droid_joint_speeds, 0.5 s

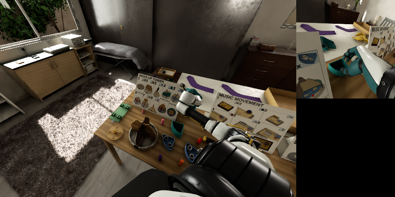R joints -9 53 92 4 -84 125, 350 -657 149, 31 -24 -92, -35 -93 13, 27, tips 13 27 125, 25 68 124, 6 69 126, -10 40 65, -22 39 58. Torso joints 433. Base. Head -34 43. Camera 59 -53 741, 60 -41 -68, -56 -83 0

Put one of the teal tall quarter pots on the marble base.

[-0.08, 0.03, 0.07, 0.04, 0.00, 0.00, 0.73, 0.002, 0.002, -0.003, -0.003, -0.002, 0.001, 0.002, -0.004, -0.002, 0.000, 0.000, 0.000, 0.000, 0.000, 0.000, 0.000, 0.000, 0.000, 0.000, 0.00, 0.00]
